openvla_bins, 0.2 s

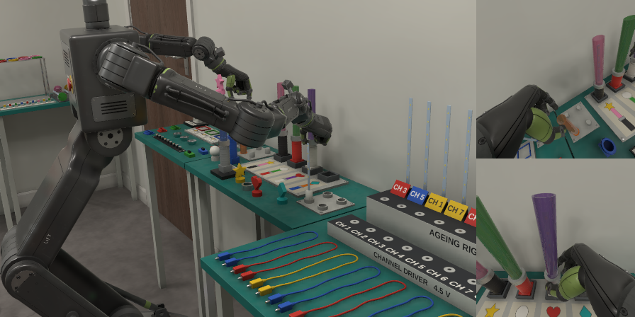R 229 -57 1726, -10 59 80, 97 -12 21, 19, tips 15 24 125, 15 72 126, 6 43 74, -10 40 66, -22 39 59. L 10 -200 1953, 14 98 12, -91 17 -38, 21, tips 15 -21 125, 16 -71 126, 6 -43 75, -10 -40 66, -21 -39 60. Base. Camera 1352, -6 -95 -31

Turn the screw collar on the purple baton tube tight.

127 128 128 130 177 144 6 128 135 126 129 121 126 128 128 126 128 128 126 129 128 126 128 128 128 128 128 128 56 128 128 128 128 128 128 128 128 128 128 128 128 128 128 128 128 128 128
